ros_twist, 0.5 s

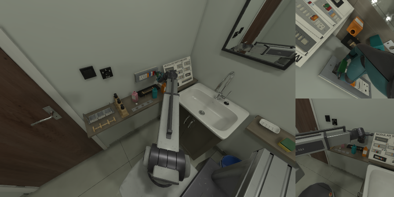R 641 -500 208, 100 -9 0, 0 0 -100, 20, tips 15 17 122, 15 71 123, 7 32 69, -8 29 64, -17 31 56. Base. Camera 17 120 770, 55 -43 -72, -62 -79 0

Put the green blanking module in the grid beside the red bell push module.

twist: {linear: {x: 0.018, y: -0.002, z: 0.000}, angular: {x: 0.00, y: 0.00, z: 0.00}}
gripper: {position: 0.005}
thumb: {thumb_x: 0.000, thumb_y: 0.000, thumb_z: 0.000}
index: {index_x: 0.000, index_y: 0.000, index_z: 0.000}
middle: {middle_x: 0.000, middle_y: 0.000, middle_z: 0.000}
ring: {ring_x: 0.000, ring_y: 0.000, ring_z: -0.003}
little: {little_x: 0.000, little_y: 0.000, little_z: 0.000}
cmd_vel: {linear: {x: 0.000, y: 0.000}, angular: {z: 0.000}}
